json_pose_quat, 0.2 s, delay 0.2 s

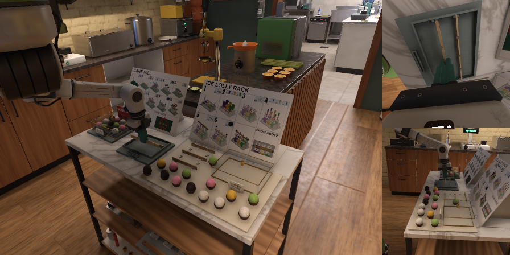R 711 341 878, 10 2 -100, 96 28 10, 2. Base. Camera 279 -555 1450, 55 69 -47, 77 -64 -4
{"arm": {"position": [0.711, 0.341, 0.878], "rotation": [0.033, 0.601, 0.798, 0.038], "gripper": 0.002}, "base": [0.000, 0.000, 0.000]}

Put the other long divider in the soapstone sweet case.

{"arm": {"position": [0.706, 0.347, 0.866], "rotation": [0.030, 0.601, 0.798, 0.041], "gripper": 0.000}}
